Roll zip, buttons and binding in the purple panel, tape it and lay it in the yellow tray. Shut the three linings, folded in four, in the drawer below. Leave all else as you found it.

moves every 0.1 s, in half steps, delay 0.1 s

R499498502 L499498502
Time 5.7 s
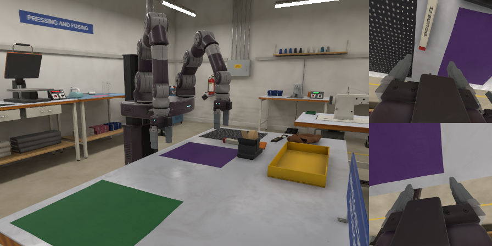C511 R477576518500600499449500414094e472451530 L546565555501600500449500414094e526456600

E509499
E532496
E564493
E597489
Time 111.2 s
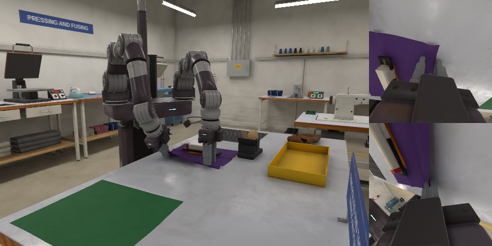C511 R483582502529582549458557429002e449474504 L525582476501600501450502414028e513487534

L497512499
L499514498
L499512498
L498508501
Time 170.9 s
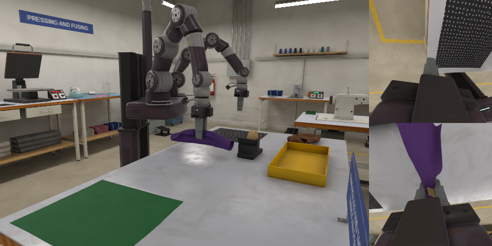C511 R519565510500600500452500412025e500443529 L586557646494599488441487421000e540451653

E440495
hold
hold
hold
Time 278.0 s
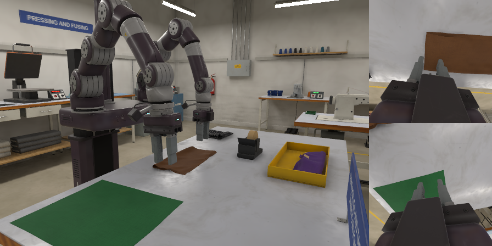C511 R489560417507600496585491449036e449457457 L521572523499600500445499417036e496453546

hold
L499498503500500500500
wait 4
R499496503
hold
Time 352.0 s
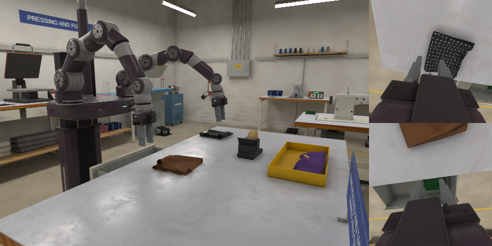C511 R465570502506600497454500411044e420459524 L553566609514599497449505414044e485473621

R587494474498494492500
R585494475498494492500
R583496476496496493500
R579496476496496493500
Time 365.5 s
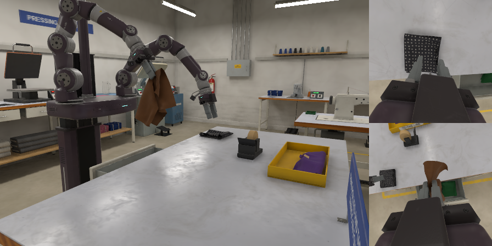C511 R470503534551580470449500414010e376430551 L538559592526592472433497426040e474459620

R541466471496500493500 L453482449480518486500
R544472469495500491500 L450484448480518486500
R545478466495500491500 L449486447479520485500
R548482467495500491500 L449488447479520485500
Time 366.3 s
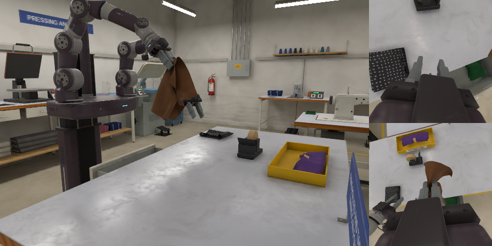C511 R490494520559573465449500414010e390432549 L517555570532573440414495449040e456459619

R543490470496500493500 L454494455481516488500
R542490473496500493500 L455492457483516487500
R540492474496500493500 L456492461484516489500
R537492473496500493500 L457494463484516489500
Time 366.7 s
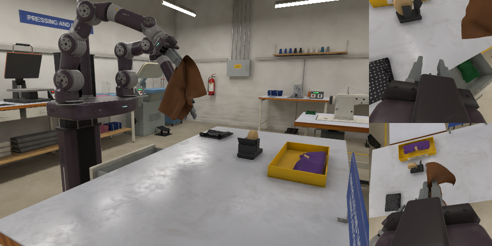C511 R500492513561570463449500414010e397436546 L507554561531561427408498460040e451462619

R533492478496500493500 L461494465485514490500
R520494486 L475496478490508495500
hold
hold
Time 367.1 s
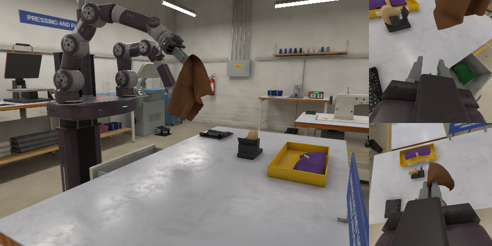C511 R507491509564567462448500414010e403438544 L501554555528553420406500467040e449465618

hold
hold
hold
R498498501
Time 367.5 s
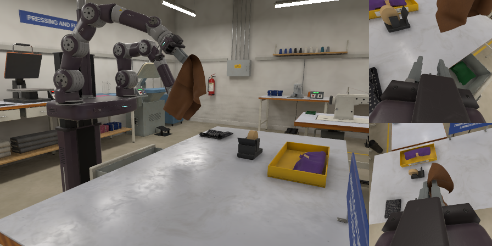C511 R506491509564567462448500414010e403438544 L501554555528553420405500467040e449466618

R497498502
hold
hold
hold
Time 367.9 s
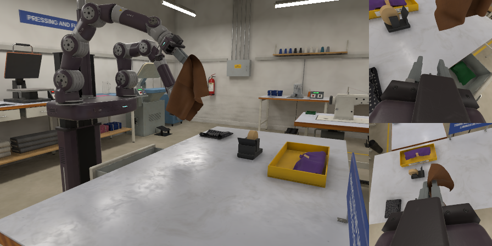C511 R506491510564567462448500414010e403438544 L501554555528553420405500467040e449466618

hold
hold
hold
hold
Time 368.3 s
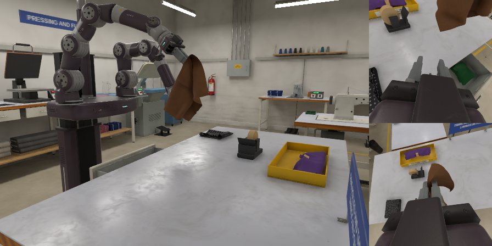C511 R506491510564567462448500414010e403438544 L501554555528553420405500467040e449466618

hold
hold
hold
hold
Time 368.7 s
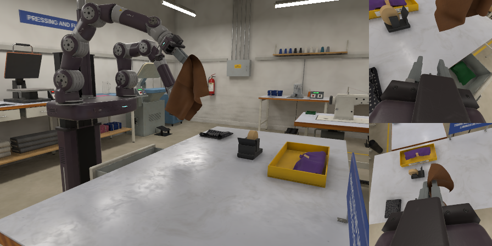C511 R506491510564567462448500414010e403438544 L501554555528553420405500467040e449466618

hold
hold
hold
hold
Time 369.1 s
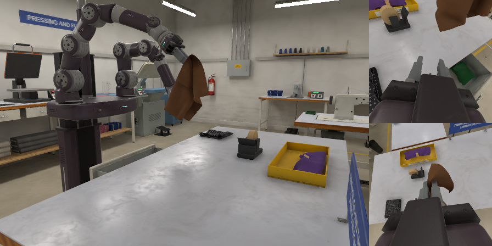C511 R506491510564567462448500414010e403438544 L501554555528553420405500467040e449466618

hold
hold
hold
hold
L503474498500490500500
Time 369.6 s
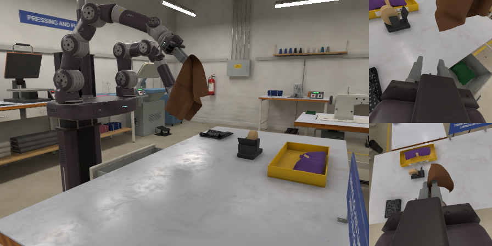C511 R506491510564567462448500414010e403438544 L501554555528553420405500467040e449466618

L511450496500480500500
Re500500500 L514436496500474500500e463454501
Re500502500 L514432496500470500500e467448499
Re502504499 L517432497502470499500e465450500
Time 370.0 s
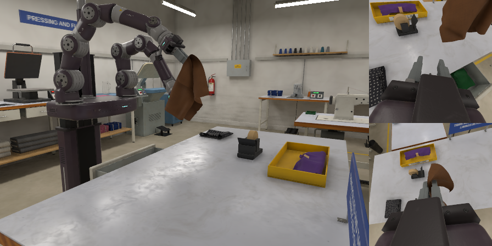C511 R506491510564567462448500414010e403438544 L504543554540553425412500453040e443459618

Re501504497 L517432497502470499500e466456502
L515434498500472500500e471462501
Re502496499 L512444497500476500500e476470503
L506466499500486500500e487484501
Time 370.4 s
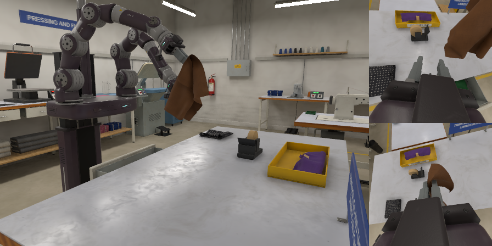C511 R506491509564567462448500414010e403438544 L508528553555553436424500435040e436449619

hold
hold
hold
hold
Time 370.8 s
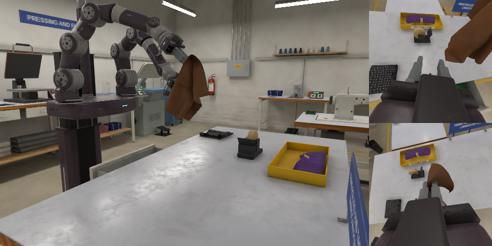C511 R506491510564567462448500414010e403438544 L508526553558553438427500432040e434447619

hold
hold
L498498501
R498498501
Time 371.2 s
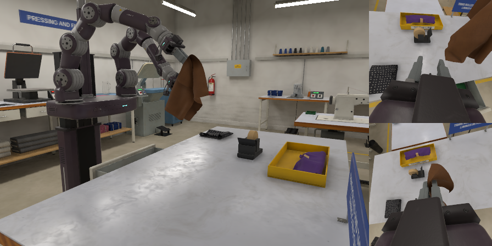C511 R506491510564567462448500414010e403438544 L508526553558553438427500432040e434447619

hold
hold
L497498502
hold
hold
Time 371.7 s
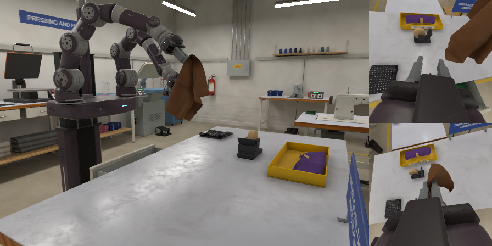C511 R506491510564567462448500414010e403438544 L508526553558553438427500432040e434447619

hold
hold
R487510505501500502500 L501506502507508500496
R474524511 L505516504516516500500
R466532513502500503500 L506522506520518498500
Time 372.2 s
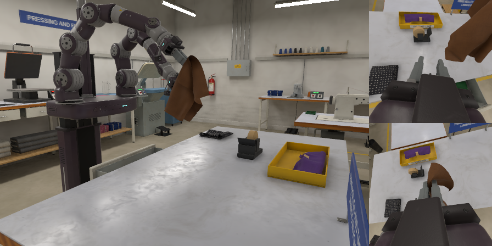C511 R505493510563567462449500414010e402438544 L509527553555555438424503435036e435447618

R463534513503500505500 L506520506520520498500
R462538514503500505500 L506520506518520499500
R460540515504500507500 L506522506521520499500
R457544514505500509500 L507522508521520499500
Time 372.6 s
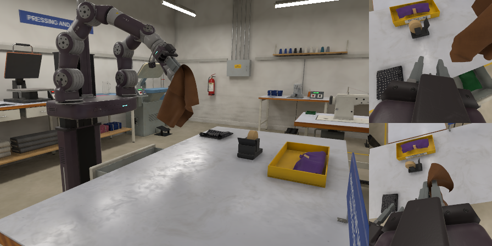C511 R497501513561570463449500414010e398437546 L511533555546564439415512449036e441446616

R461546512505500509500 L507524508521522499500
R467546511504500507500 L506524506522524498500
R472546508504500507500 L506526506524524497500
R477544504504500507500 L506526506525524499500
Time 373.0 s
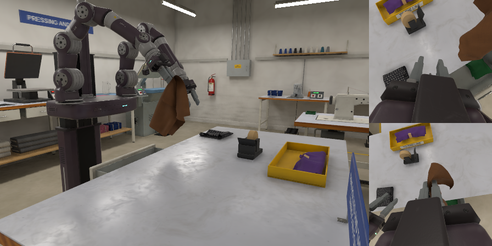C511 R490511516557574466449500414010e396437546 L513538556537574443408520467036e449445613

R484544500504500507500 L504528507525524499500
R496542498503500505500 L503530505524524497500
R505542492503500505500 L501530502525524499500
R515540486502500503500 L500530500525524499500
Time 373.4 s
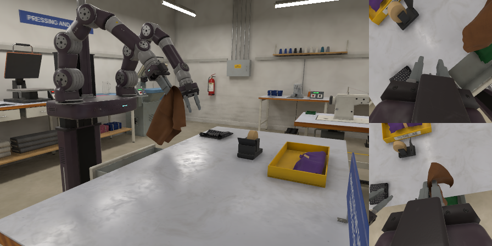C511 R488521515554578468449500414010e398439545 L514545557528583452404526488036e456445609

R525538483502500503500 L500530500524526497500
R531538481 L497528499522526498500
R533538480501500502500 L495526499523524500500
R535540477501500502500 L492526498525522499500
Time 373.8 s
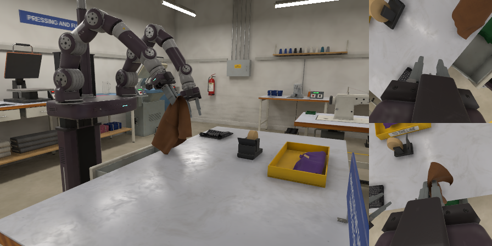C511 R494531511551580469449500414010e407444542 L514552557520591463404526511036e461448604

R540540474501500502500 L492524495524522497500
R544542472501500502500 L492522495521522497500
R544544472501500502500 L493522497521520499500
R545542473 L493522497521520499500
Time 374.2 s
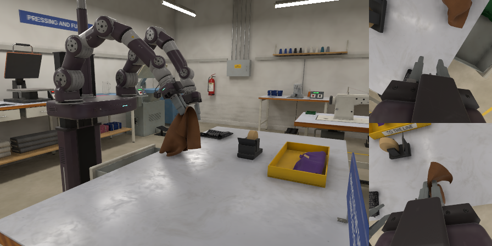C511 R503540505549582470448500414010e418452538 L513557556517596476408524532036e463452599

R545542473502500499500 L493520497520520498500
R545544473 L492518495518520499500
R540540474 L493516497516518500500
R525524483 L496510498511510498500
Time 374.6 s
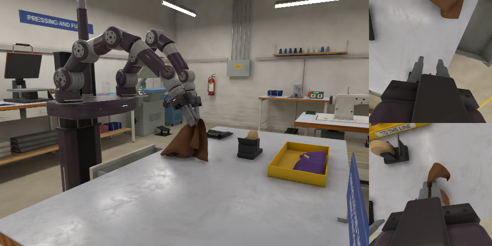C511 R514551499549582471448500414010e428464533 L512562555515598488414519548036e464456594

hold
L497498502500500500500
hold
L498498501
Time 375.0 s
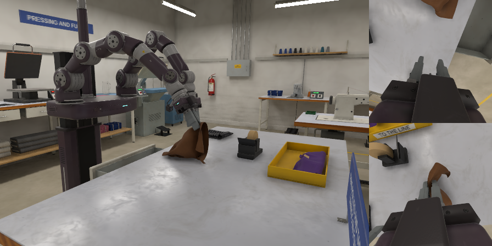C511 R516553498549582471448500414010e431468532 L512563554515598491416517551036e464458592

hold
hold
hold
hold
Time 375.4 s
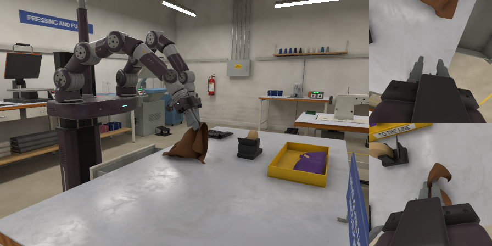C511 R516553498549582471448500414010e431468532 L512563554515598491416517551036e464458592

hold
R498498501
hold
hold
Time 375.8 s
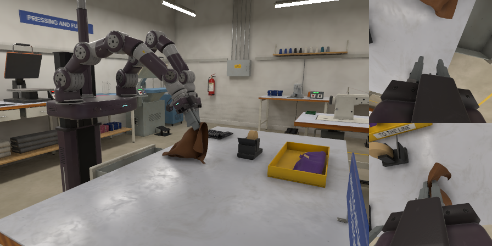C511 R516553498549582471448500414010e431468532 L512563554515598491416517551036e464458592

hold
hold
hold
hold
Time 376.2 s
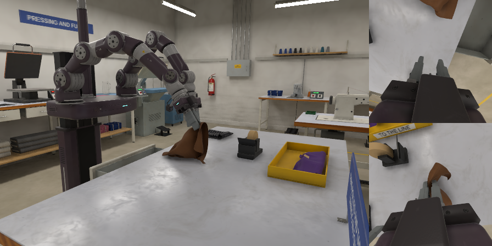C511 R516553498549582471448500414010e431468532 L512563554515598491416517551036e464458592

hold
hold
hold
R520524486
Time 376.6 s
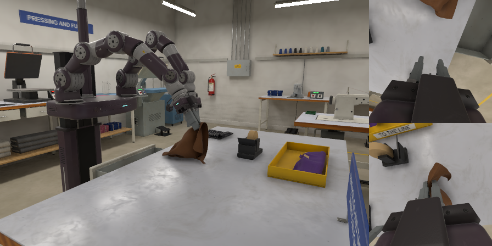C511 R516553498549582471448500414010e431468532 L512563554515598491416517551036e464458592

R540550469
R544560464
R539554467
R528542474
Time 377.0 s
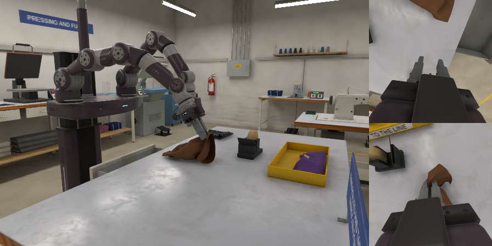C511 R524563492549582471448500414010e437480528 L512563554515598491416517551036e464458592

R519530481499500498525
R508516490
hold
hold
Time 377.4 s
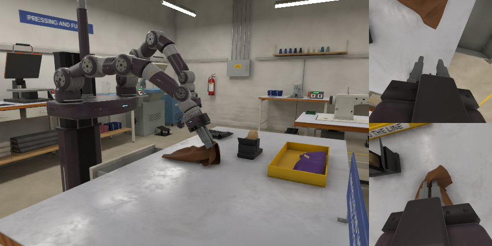C511 R528569488549582471448500414010e440491526 L512563554515598491416518551036e464458592

hold
hold
hold
hold
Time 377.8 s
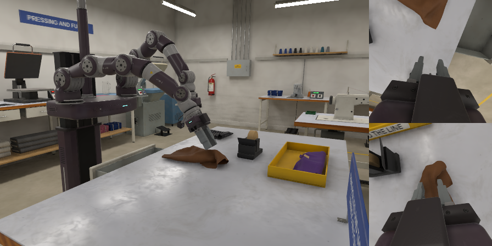C511 R528569488549582471448500414035e440492526 L512563554515598491416517551036e464458592

R497494502500500500505
R489470502
R480444502
R472430500499496498500
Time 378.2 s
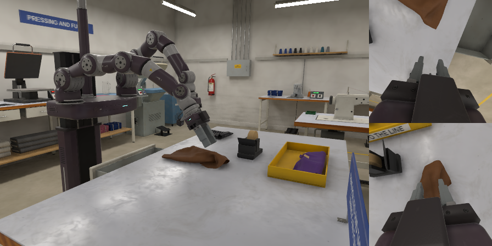C511 R527565488549582471448500414040e439489526 L512563554515598491416517551036e464458592

R465430496499490498500 L495498499
R449444484499484498500 L484500481501500502500
R434460476500478496500 L474502464502500503500
R425478468500474493500 L466504455503500505500
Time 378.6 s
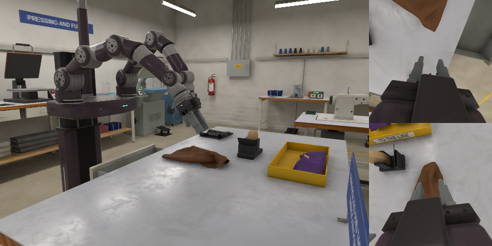C511 R518552486554581474457500410040e432473525 L510564552514599491415516551036e464458591

R421490461499474494500 L464504452503500505500
R422496460499476494500 L463506450502500503500
R424498462499476494500 L462508448502500503500
R426498465499476494500e438518479 L463512450501500506500e493516481
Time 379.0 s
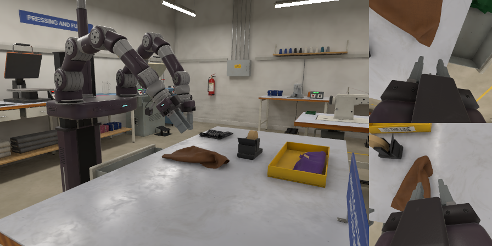C511 R502550478561577484474501403040e420465519 L503565541511599494415512551036e461461584

R429500468499476494500 L468520454501500506500
R433500470498478497500 L474532464503500505500
R440500473498480497500 L480538475502500503500
R463500485499488498500 L489526486
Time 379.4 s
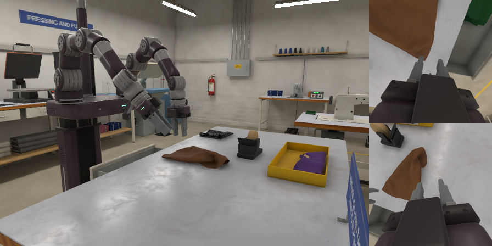C511 R487550470566575494491500400040e407468514 L496571531507600497414507551036e459468577

R486500497500496500500
R498498504 L499498503498500501500
hold
hold
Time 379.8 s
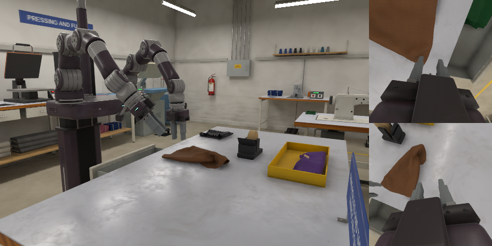C511 R483550469567574497495500400040e404469512 L495573530506600496414507551036e459471575

hold
hold
L500498504
R500498504 L502498503
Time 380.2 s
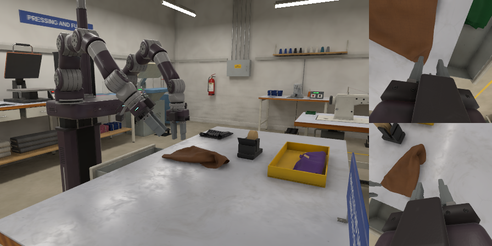C511 R483550469567574496495500400040e404469512 L495573530506600496414507551036e459471575

hold
hold
hold
L515508505501514502497
L531518509502528503500
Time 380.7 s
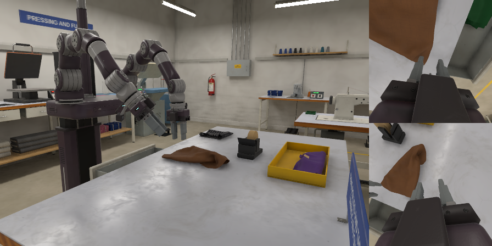C511 R483550469567574496495500400040e404469512 L495573530506600496414507551036e459471575

L538522512503532505500
L537522511503530505500
L522528505501518502500
L508534502
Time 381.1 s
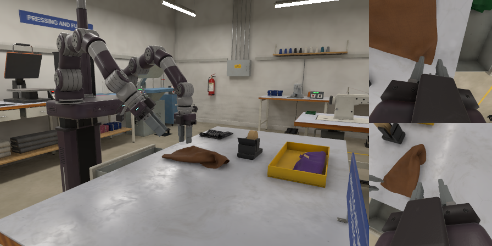C511 R484550469567574496495500400040e404469512 L503578532501600498428502569033e465479576

L501532502
L499526503
L499514503
hold
